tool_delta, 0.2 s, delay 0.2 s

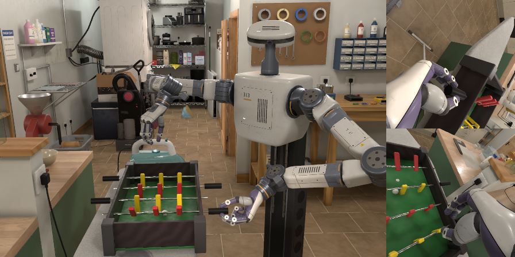R -157 410 1354, 0 100 0, -73 0 -68, 24, tips 15 27 124, 24 66 125, 6 66 125, -10 40 66, -21 39 60. L 92 577 1090, -100 -1 -4, -1 -87 50, 14, tips 16 -32 124, 24 -61 125, 6 -61 125, -10 -43 55, -22 -42 51. Base. Camera 1537, 0 26 97, 100 1 0

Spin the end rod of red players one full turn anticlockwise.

R500500500500500500499t500500500i500500500m500499500r500500500l500500500 L501499500501499485486t501484495i498510497m500508497r500501500l501500500 B500500500
